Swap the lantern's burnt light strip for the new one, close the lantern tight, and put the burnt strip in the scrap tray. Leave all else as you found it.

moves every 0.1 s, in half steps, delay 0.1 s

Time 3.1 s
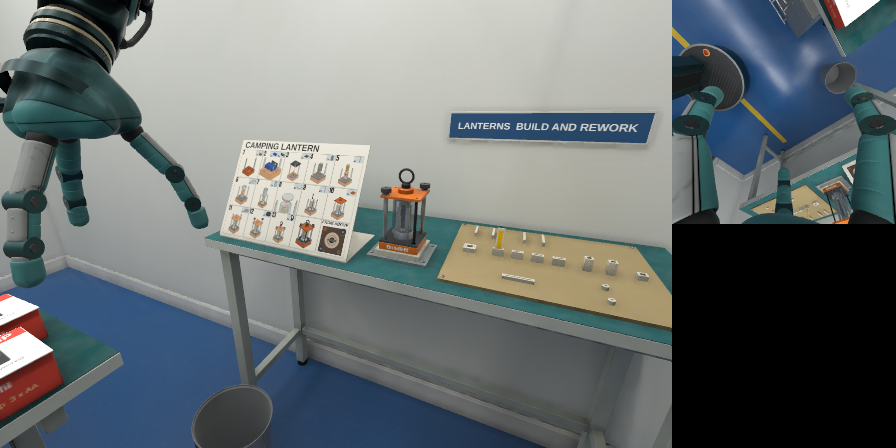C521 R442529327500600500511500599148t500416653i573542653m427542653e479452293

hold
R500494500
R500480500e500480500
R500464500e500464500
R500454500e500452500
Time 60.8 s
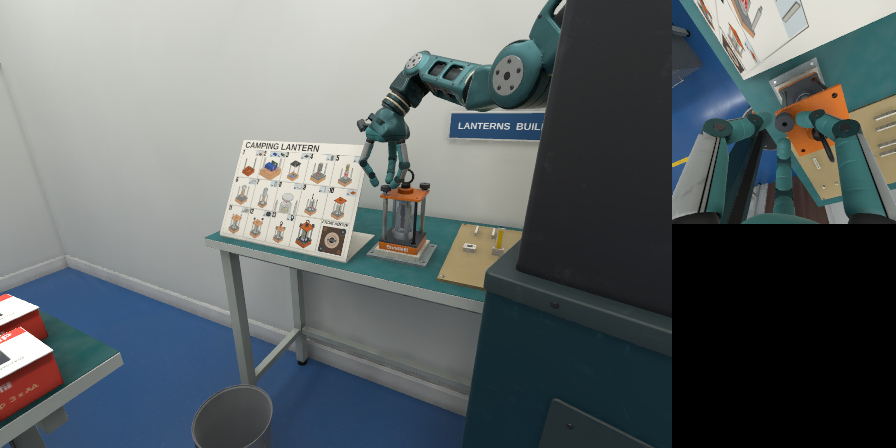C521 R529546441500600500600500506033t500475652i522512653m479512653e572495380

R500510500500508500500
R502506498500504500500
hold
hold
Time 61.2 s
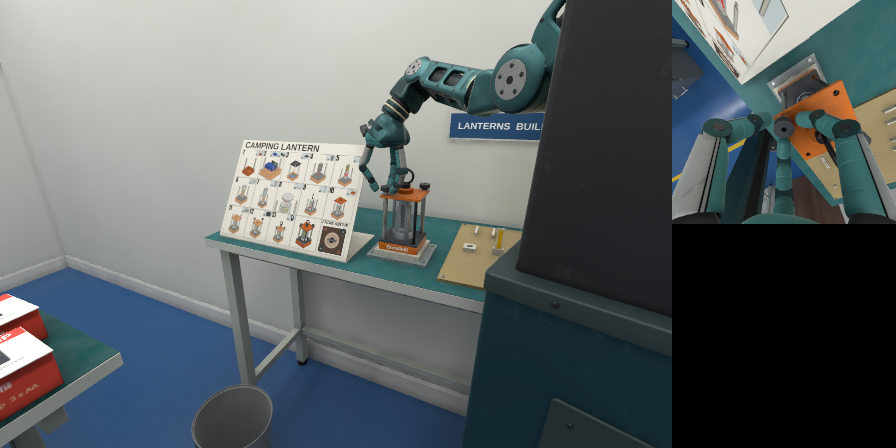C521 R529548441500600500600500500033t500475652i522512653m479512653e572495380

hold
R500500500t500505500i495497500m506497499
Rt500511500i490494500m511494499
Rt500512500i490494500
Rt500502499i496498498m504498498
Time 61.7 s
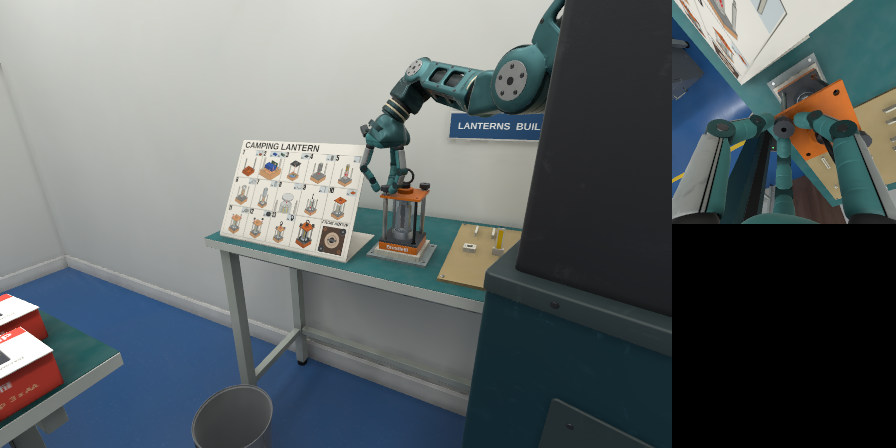C521 R529548441500600500600500500022t500481653i517510654m484509653e572495380

Rt500505495i491495493m509495494
R500502500t500509493i486492490m513492491
R500500500500476500500t500510495i487492492m512493493
R500500500500432500500t500509496i488493494
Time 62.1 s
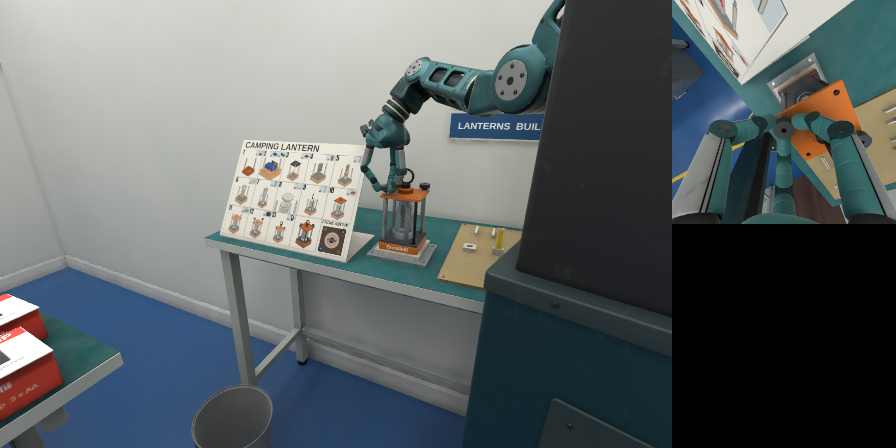C521 R529549441500600500600500502021t500481651i516509652m485509652e572494381

R500500502500402500500
R500498502500394500500
R498496500500414500500
R498492500500454500500
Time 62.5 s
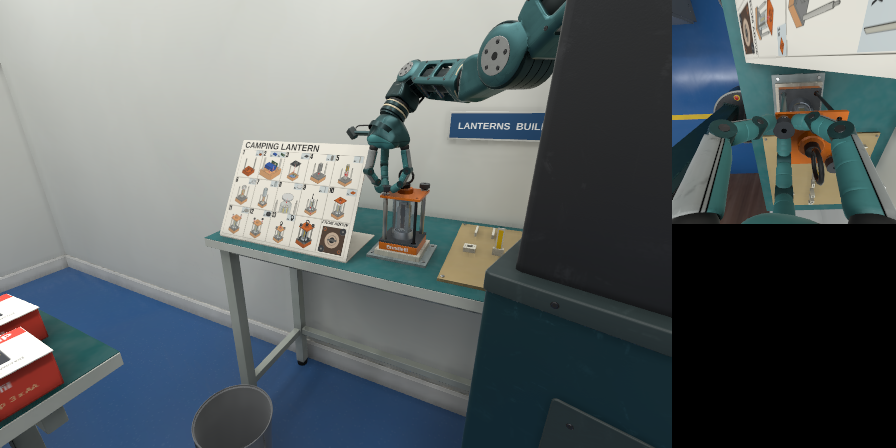C521 R529549441500600500576500565021t500481651i516510652m485509652e567481392

R500490500
R502490498
R502494498
R500498500
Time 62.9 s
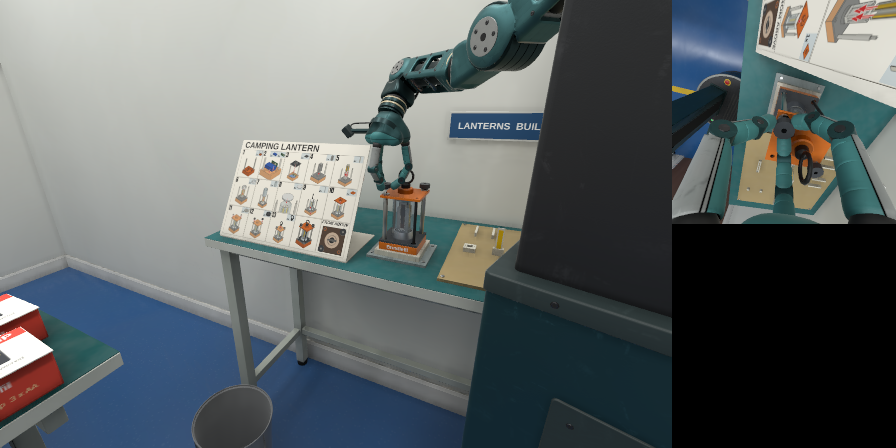C521 R529547441500600500568500573021t500481651i516510652m485509652e566480393

hold
hold
hold
R501486494500508500500
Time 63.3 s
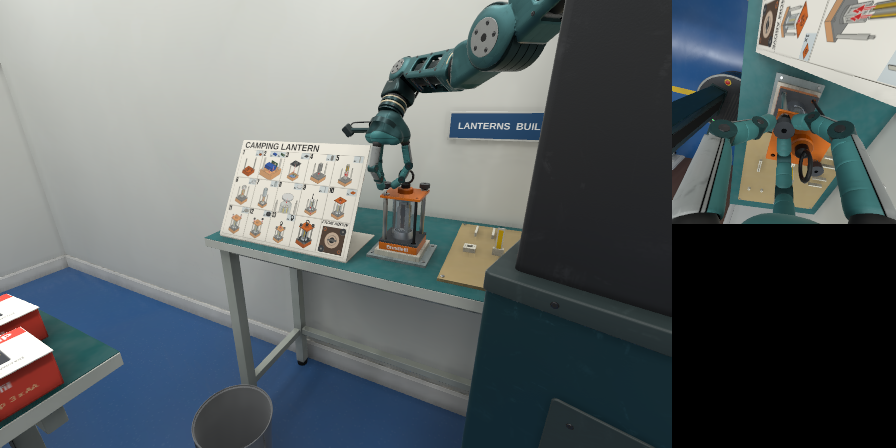C521 R529547441500600500568500573021t500481651i516510652m485509652e566480393

R502474486500516500500
R505480474500524500500
R504490464500532500500
R504496456500536500500
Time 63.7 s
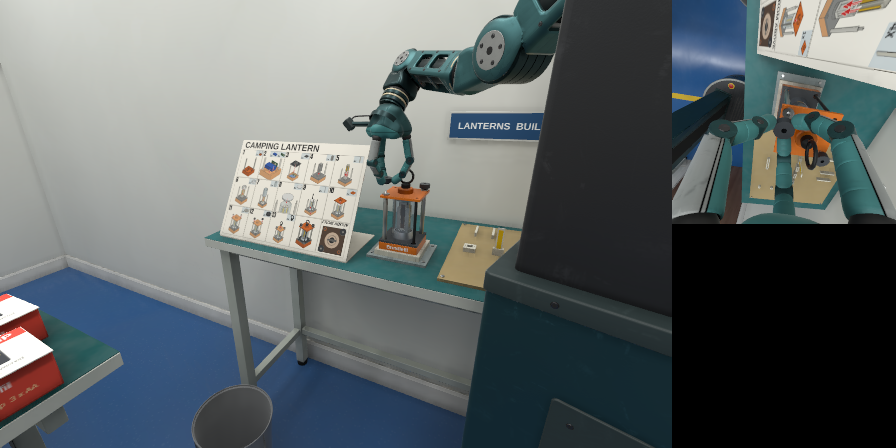C521 R530543437500600500577499563021t500481651i516510652m485509652e569489386

R504496456500538500500
R508498457498538502500
R511502459500536502500
R522510465500536500500
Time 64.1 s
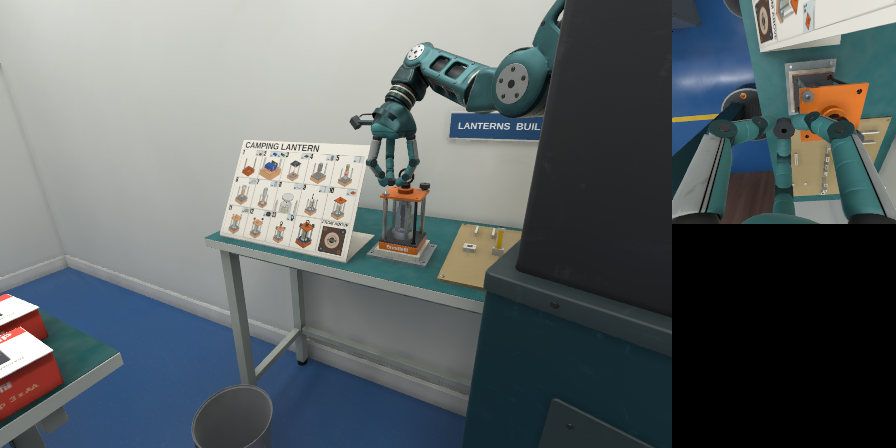C521 R531542428500600500592500539021t500481651i516510652m485509652e573500374

R536516470500538500500
R551524476500538500500
R561532478500538500500i489492494m511493494
R562536480500536500500i489492494m511493494
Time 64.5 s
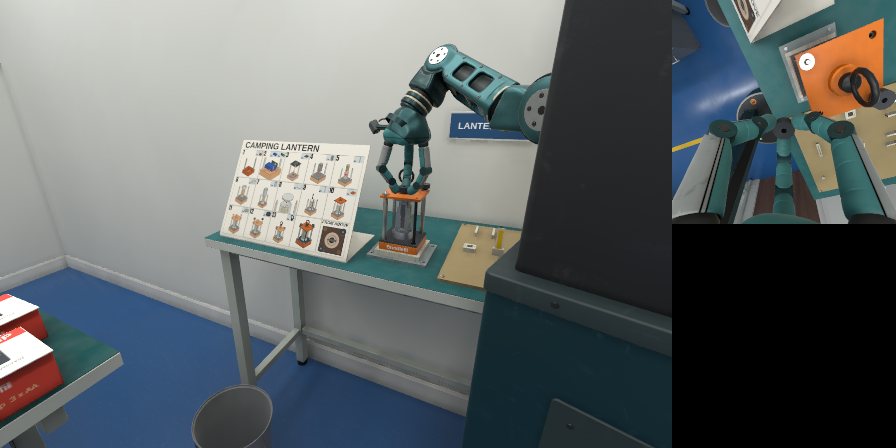C521 R539546422500600500599500512021t500481651i516510652m485509652e580507363

R564536481500536500500i489492494m511493494
R564534481500538498500i489492494m511493494
R562534480500538498500i489492494m511493494
R560538480500538500500i489492494m511493494
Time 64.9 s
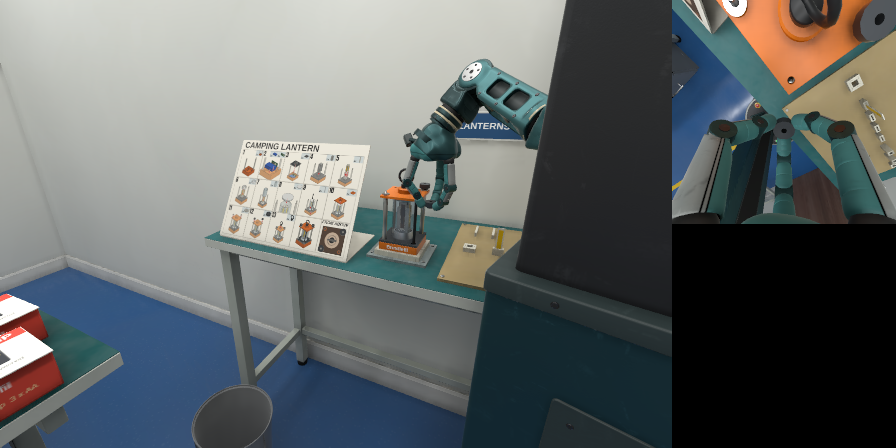C521 R553554417500600500599500484021t500481651i516510652m485509652e587512351

R556544481500536500500i489492494m511493494
R547558486500528498500i489492494m511493494
R534574492500520498500i489492494m511493494
R521590496500514500500i489492494m511492494
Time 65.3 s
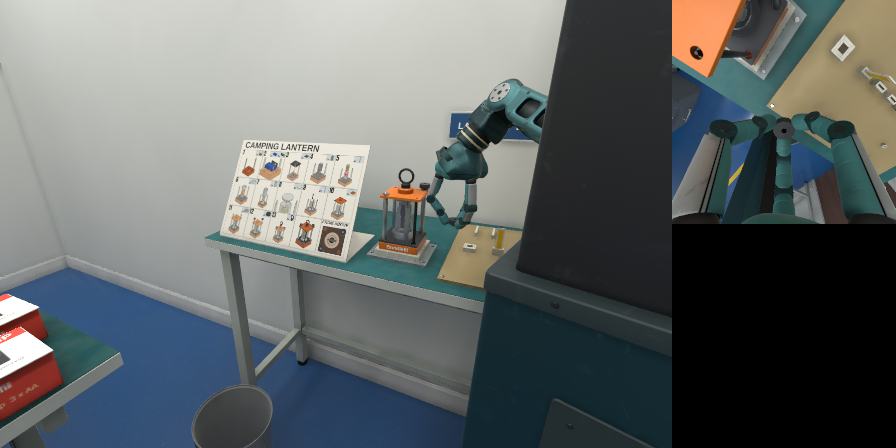C521 R564565414500600500592500461021t500481651i516510652m485509652e591514342

R513600498500510500500i489492494
R506588501500508500500i489491494
R504568501502506500500i489491494m511492493
R504540501i489491494m511492493
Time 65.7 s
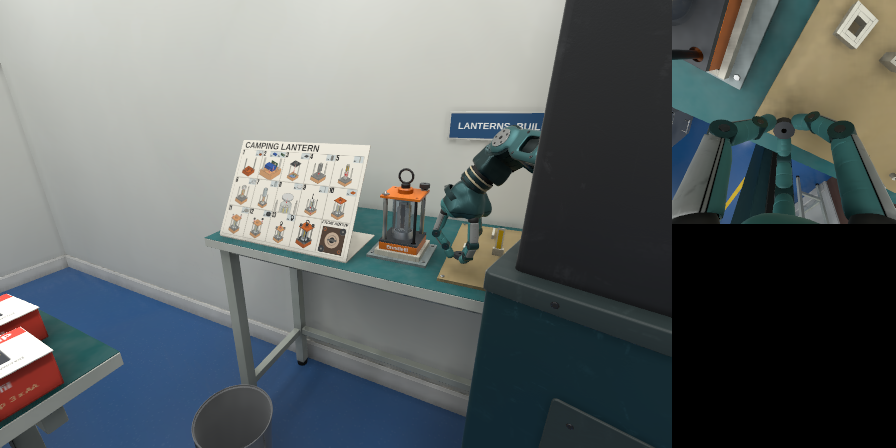C521 R567584414500600499589500454021t500481651i516510652m485509652e591514342

R502520498i489491494m511492494
R500508500i489491494m511493494
Ri489491494m511493494
Ri490491494m511492494
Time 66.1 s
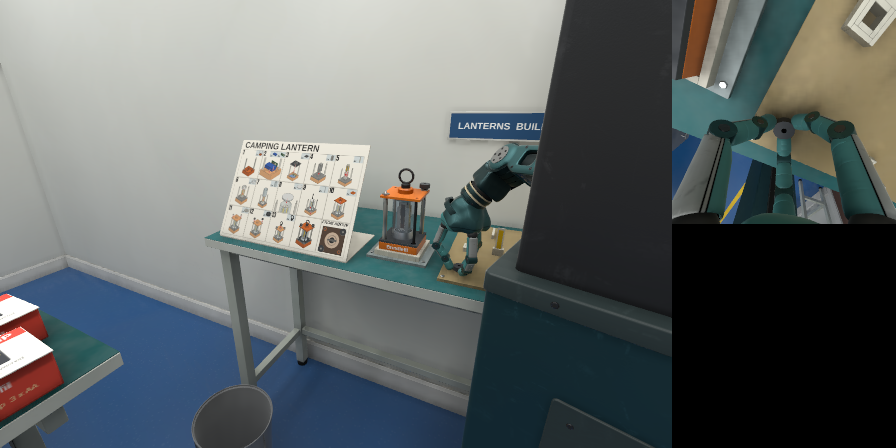C521 R567589414500600500589500453020t500481651i516509652m485509651e591514342

Ri490491494m511492494
Rt500507498i492493496m508494496
Rt500502499i497498499m503498499
Rt500499500i501500500m499500500
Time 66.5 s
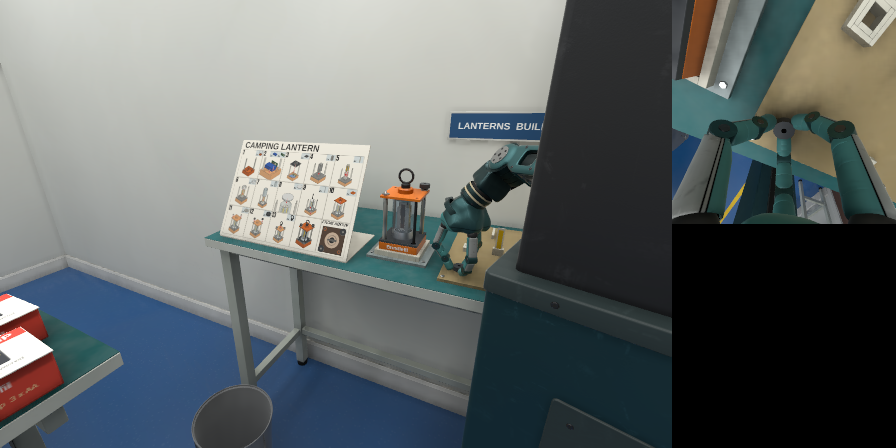C521 R567589414500600500589500454021t500481652i516510652m485509651e591514342

Rt500499500i501501500
Rt500498500i502501500m498501500
R500496500t500498500i502501500m498501500
R500488500t500497500i502501500m498501500
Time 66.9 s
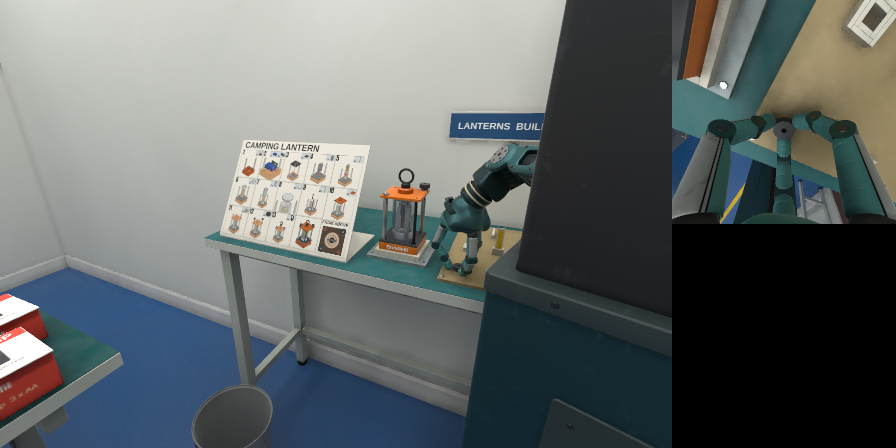C521 R567589414500600500589500454025t500479652i518511652m483510652e591514342

R500476500i502501500m497502500
R500468498i502501500
R500470498t500499501i502501501m497502501
R500478500
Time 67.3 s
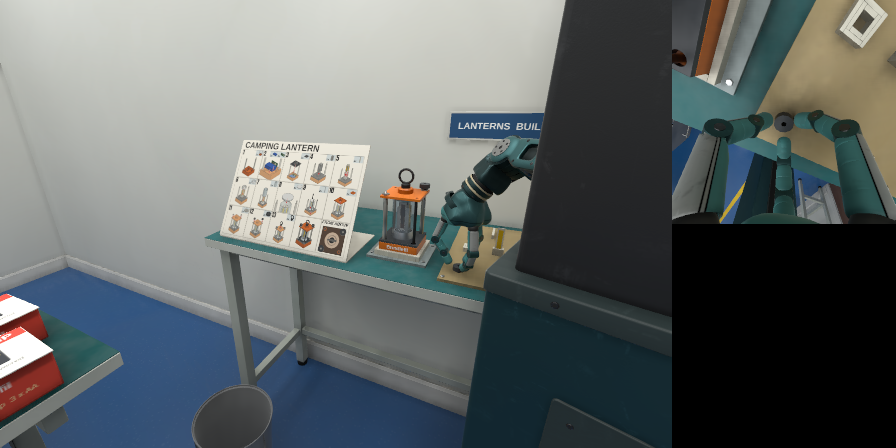C521 R567583414500600500589501454030t500476652i520512652m480511652e591514340

hold
Rt500499500
R500500500
hold
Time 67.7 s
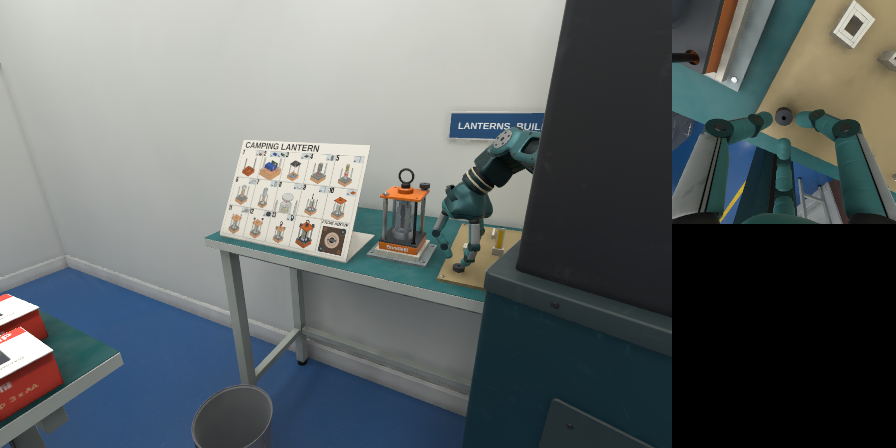C521 R567581414500600500589500454033t500475653i522512653m479512652e591514340

R500496500500502500500t500503500i497498500m502499500
R501478504500506500500t500505500i495497500m504498500
R500456510500510500500t500505500
R501428518500516500500t500505500i495497500m504497500
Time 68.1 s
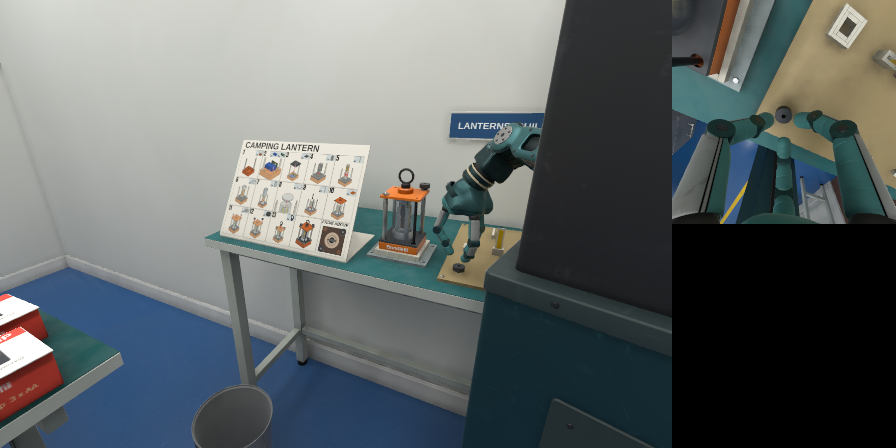C521 R567577415500600500587501450025t500479652i518510653m481511652e591514340

R502410523500520500500t500501499i498499499m502499499
R501400527500522500500t500505498i493496497m506496497
R501400531498522500500t500501500i499499500m501500500
R495412540498522500500t500504499i495497498m505497498
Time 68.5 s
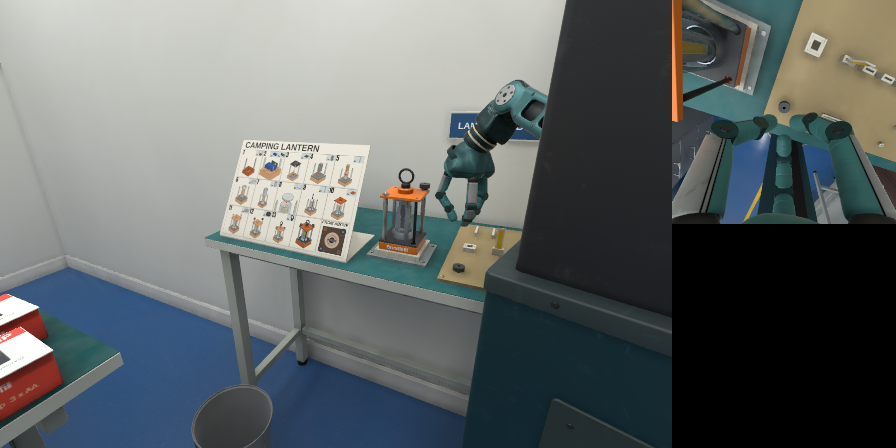C521 R568556420500600500578500437015t500483651i513507651m486508651e590514345

R486428554500522500500t500506497i492495496m508495496
R477450573500522498500t500500501i502501501m499500501
R469468586500524498500t500500501i500500501m499500501
R462482589500524500500t500496502i506503503m495503503
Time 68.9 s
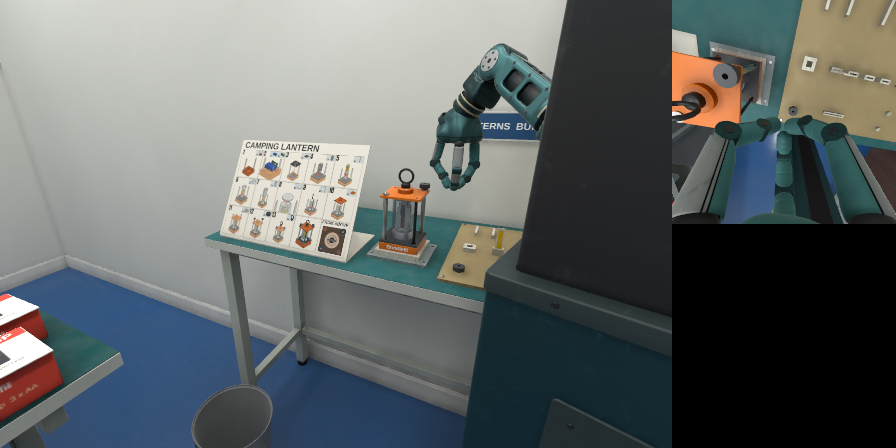C521 R563544435500600500566500425011t500485652i511506651m488507651e586509360

R459492582500524500500t500498501
R463504559500522500500
R470514531502520500500
R482514511502512500500
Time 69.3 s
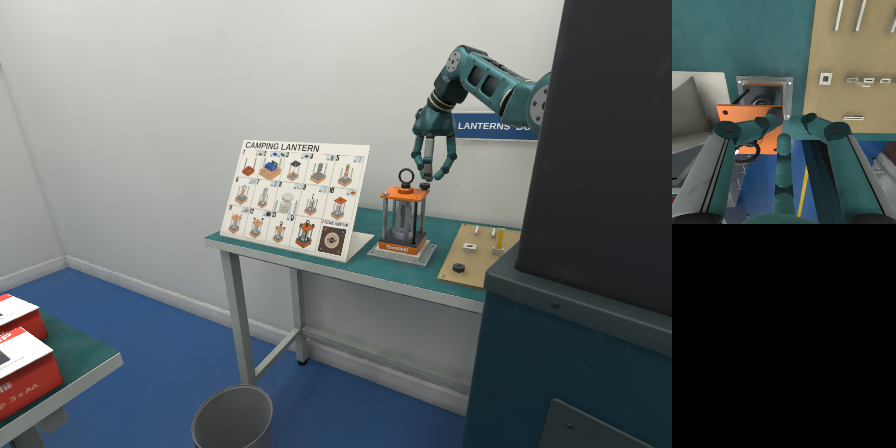C521 R555545448500600499552499415016t500483652i514508652m486508652e581503371

R491506503502506500500
hold
R500502500
hold
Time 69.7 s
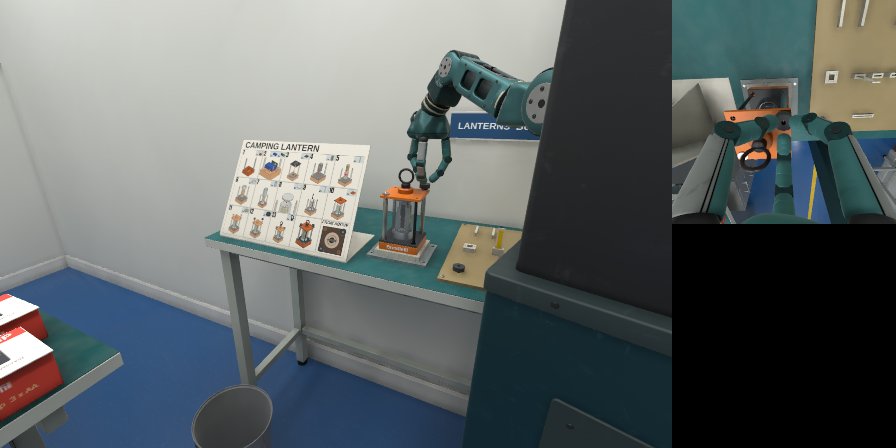C521 R554546448500600500550500413017t500483652i514508652m486508652e580503371

hold
R500512500500484500500
R500522498500462500500
R502516498500430500500
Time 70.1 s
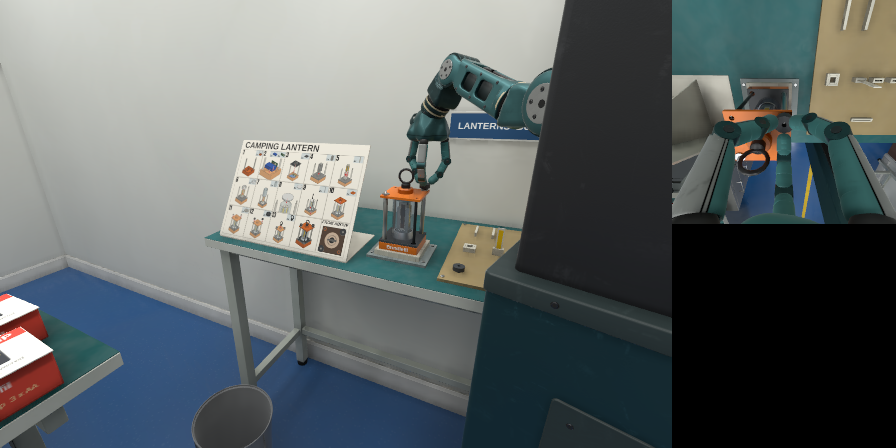C521 R554547448500600501561500420016t500483652i514508651m486508652e581503372

R500514498498404500500
R500514502498390500500i502501502
R498512500498396502500t500501500
R498502500498448502500
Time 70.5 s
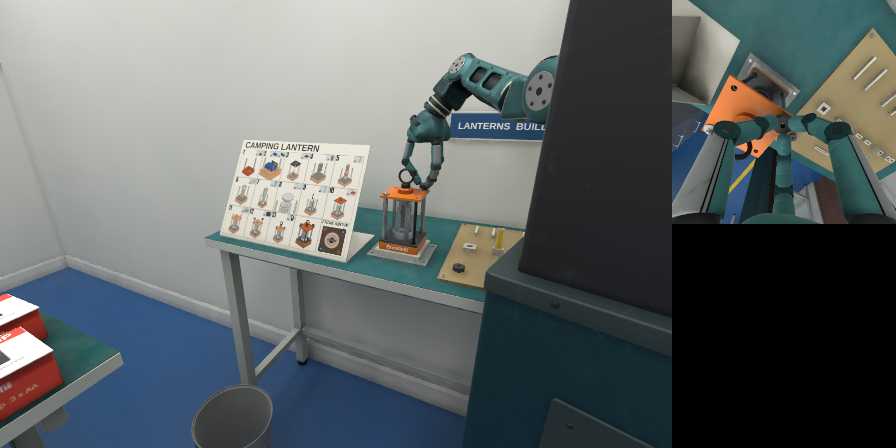C521 R554547449500600502598500481017t500482653i513508651m485509652e583497380

R498494500496510501500t500501500i503502503m500500501
R500494498498564500500
R500496498500596500500
R499496496500608500500i499500499
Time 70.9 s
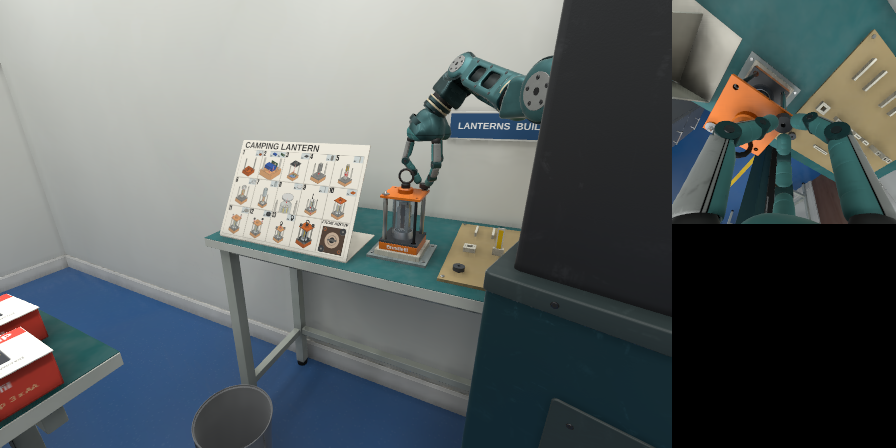C521 R554546449501600500586499448018t500483653i516509654m485509653e583501376

R498498498500602500500
R498510502502550500500m500500499
R498518502502488500500
R502516500500436500500
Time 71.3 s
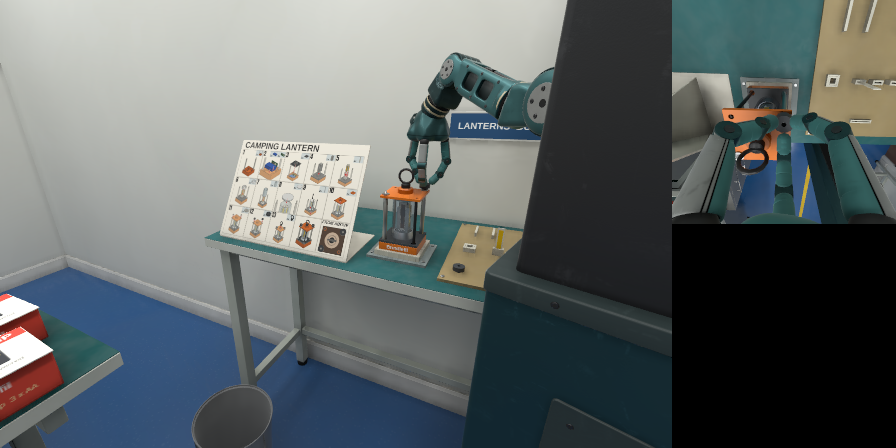C521 R554547449500600501561500420017t500484652i515509652m485509652e581503372

R502512498498404500500
R502512498498388500500t500499500
R500510500498394500500
R500500500498446502500
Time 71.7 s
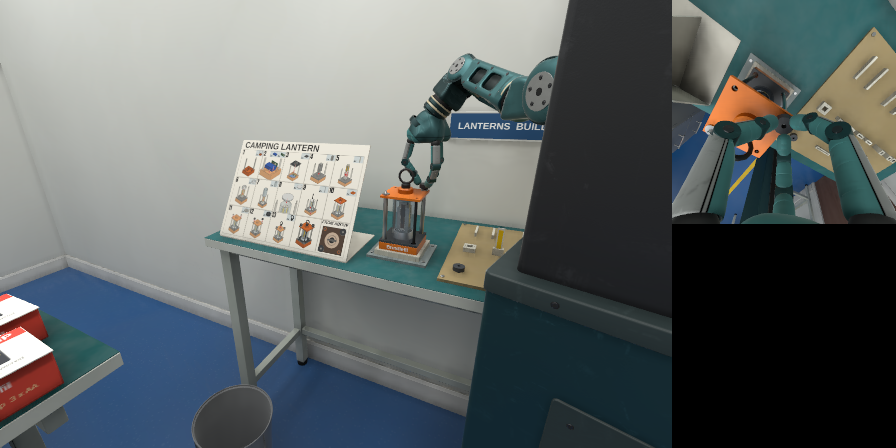C521 R554547449501600501598500481018t500483652i515508652m485509652e583497380

R500492500498508502500i499499500m501499500
R500492498498562500500t500504498i493496497m507496497
R500494498498596500500t500505498
R499496496500610500500t500500501i501501501m499501501
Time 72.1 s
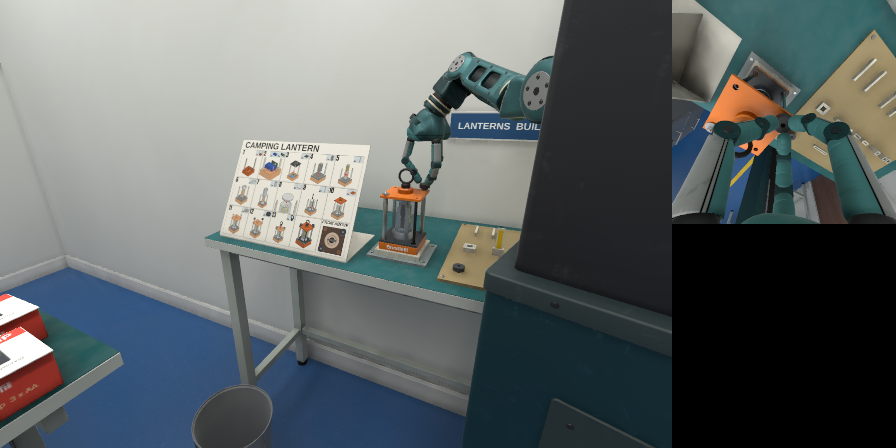C521 R555546449501600499585499448010t500486651i511506651m488507651e583500376

R498500498502600500500t500497502
R498510500502550500500
R498518502500488500500
R500516500498436500500
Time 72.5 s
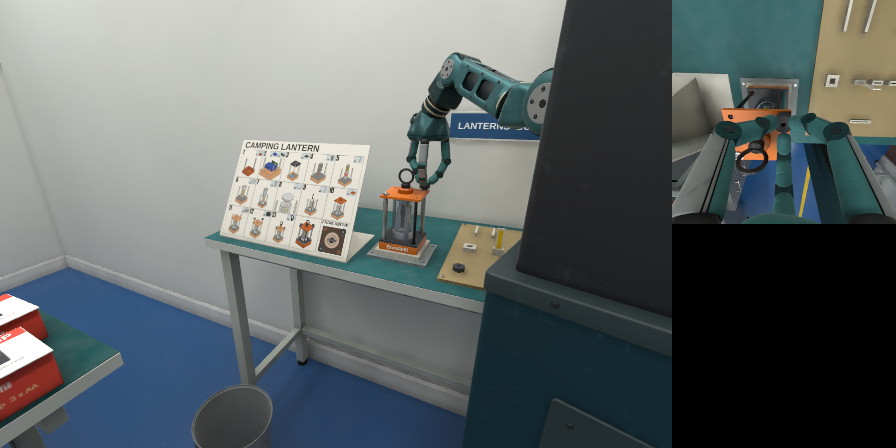C521 R554547448500600501561500420015t500484652i513508652m486508652e581503372

R500514500498404500500
R500514500498388500500i502501501
R498512500498394502500
R498504500498446502500
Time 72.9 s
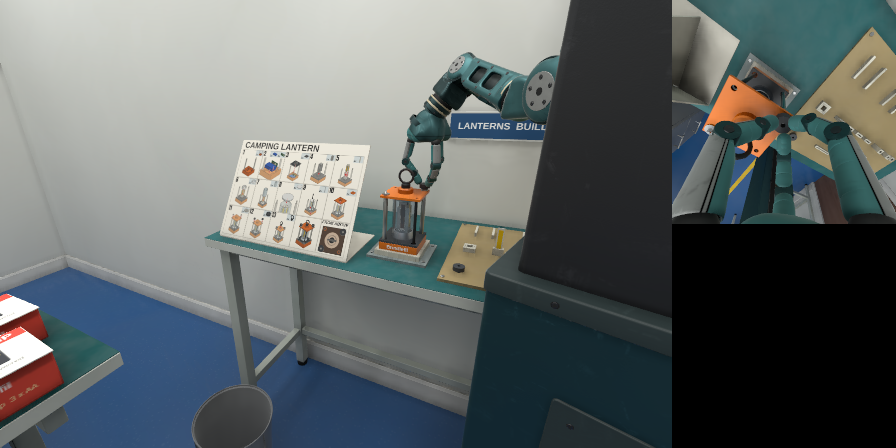C521 R554547448501600501598499480016t500484652i513508651m486508652e583497380

R498494500498500502500i503502502
R498494500498516502500
R500496498i501500501
Ri499499500
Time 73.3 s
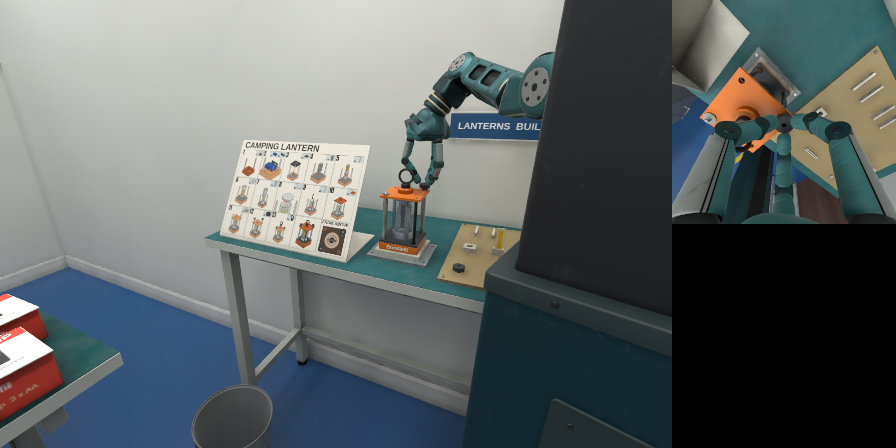C521 R554546448500600500598500479018t500483653i516509653m485509653e583497380

Ri499499499
R500498502500508500500
R500500502500546500500
R500500500500586500500
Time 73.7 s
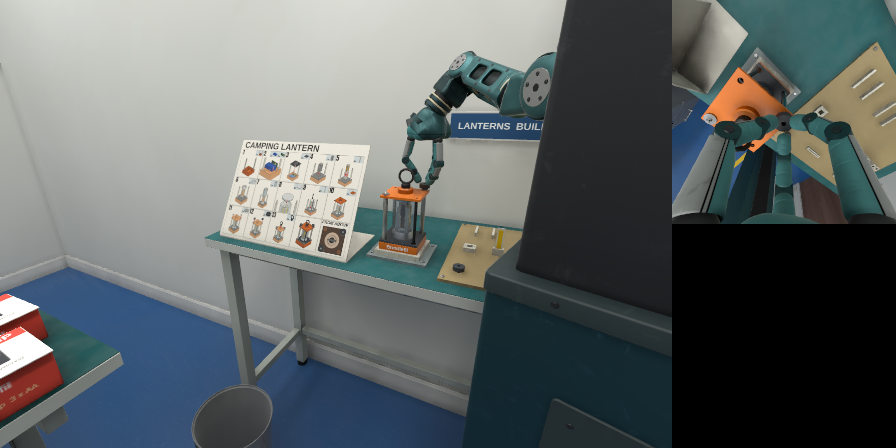C521 R554546449500600500594500465017t500483653i515508652m485509653e583499378

R499500496500608500500
R498500498500602500500
R498510500502550500500
R498518502500488500500
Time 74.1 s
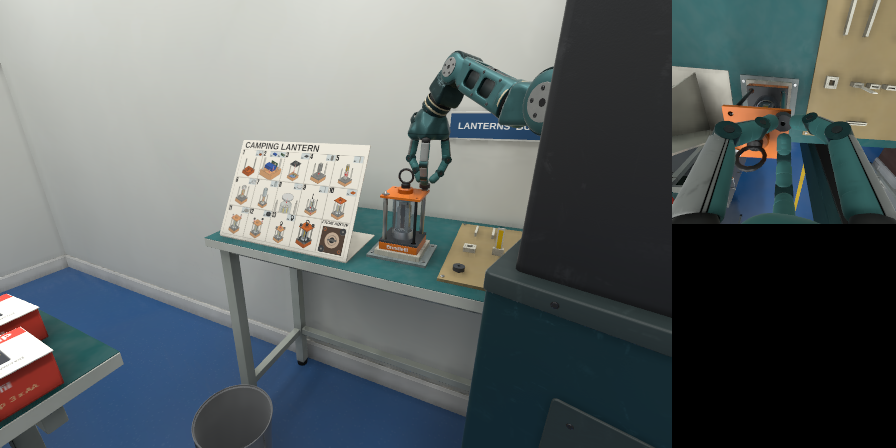C521 R554546448500600500556500417017t500483653i515508652m485509653e581503372

R500516500498436500500
R502512498498404500500
R502512498498390500500
R500510500498398500500
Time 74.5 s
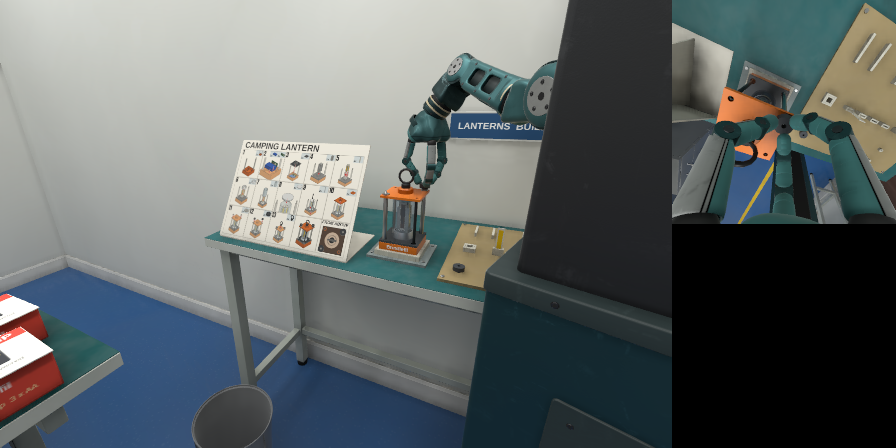C521 R554547448501600501593500463018t500483652i515508652m485509653e583499378

R500500500498448502500i500500501
R500492498498508502500
R500492498500562500500
R500496498500594500500
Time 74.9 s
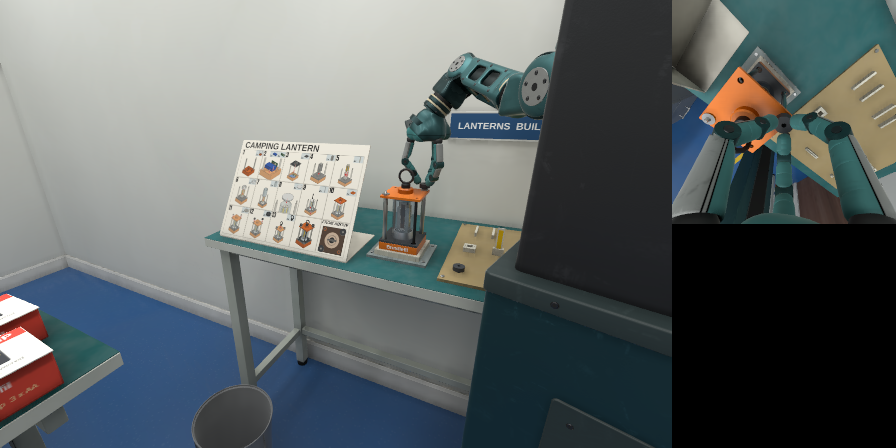C521 R554546449501600500594499465018t500483653i515509653m485509653e583499378

R499498496500606500500
R498500498502600500500
R498508502502548500500
R500518502500488500500
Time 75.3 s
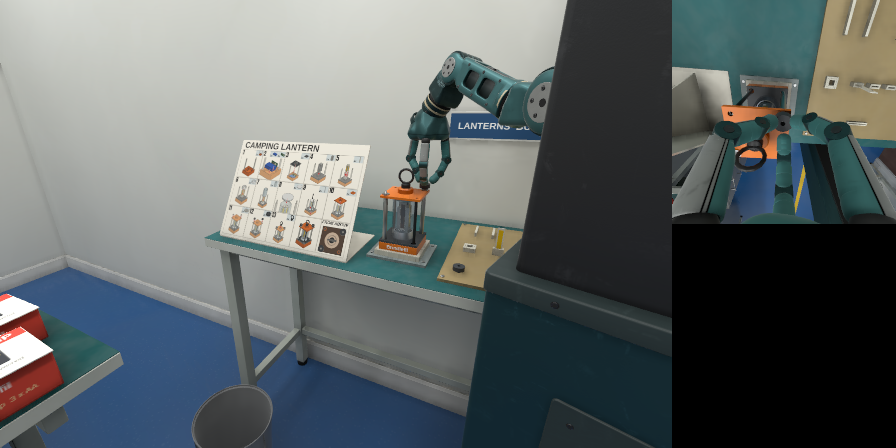C521 R554547448500600500556500417018t500483653i515509653m485509653e581503371

R502516500498438500500
R502514498498404500500
R500512500498390500500
R500510500498396502500
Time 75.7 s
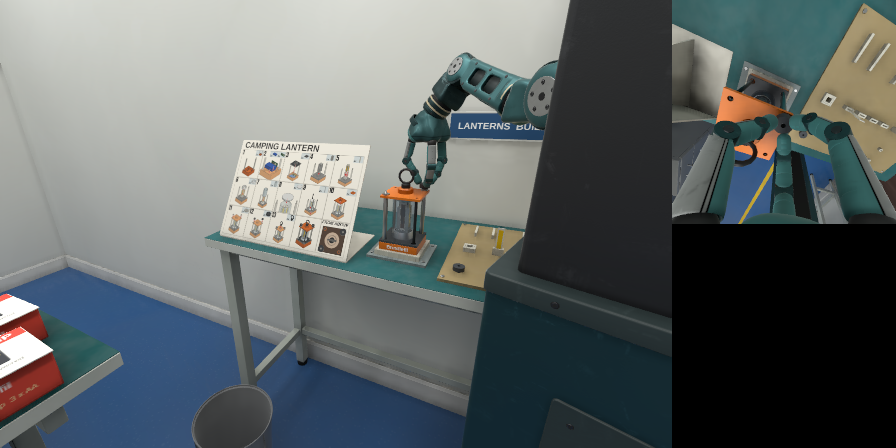C521 R554547448501600501593500462018t500483653i514508652m485509653e583499378

R500502500498448502500
R500492500498508502500t500501500
R500492498498560500500m501499499
R501496496500594500500
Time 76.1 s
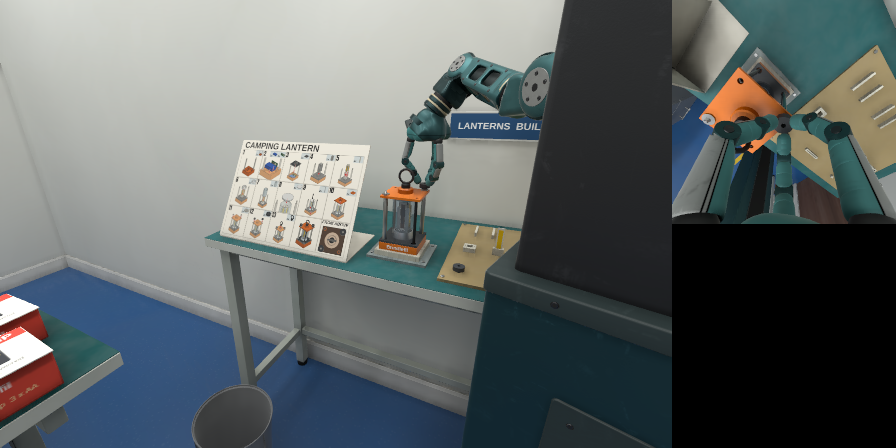C521 R554546449501600500594499465017t500483652i515509653m485509653e583499378

R499498496500608500500
R498500498500600502500
R498510502502548502500m500500501
R498518502500488500500
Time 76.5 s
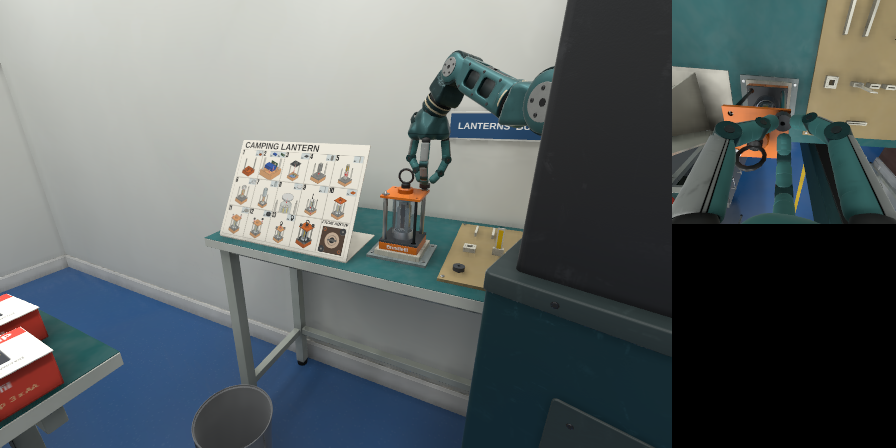C521 R554547448500600500556500417017t500484652i515509653m486508652e581503371

R500516500498436498500
R502512498498404498500t500499500
R502512498498390500500i499500499
R500510500498398502500
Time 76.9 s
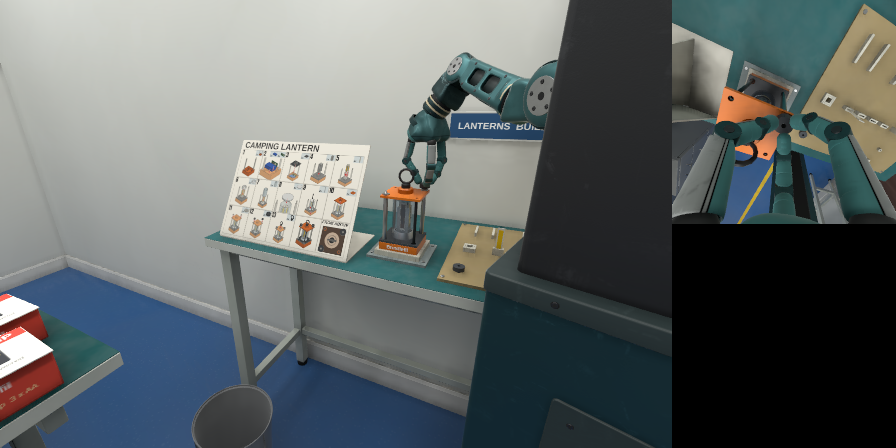C521 R554547448501600501593499463017t500484652i515509653m486508652e583499378

R500502500498448502500t500499501m499500500
R500492498498508502500
R500492498498562500500
R500496498500594500500
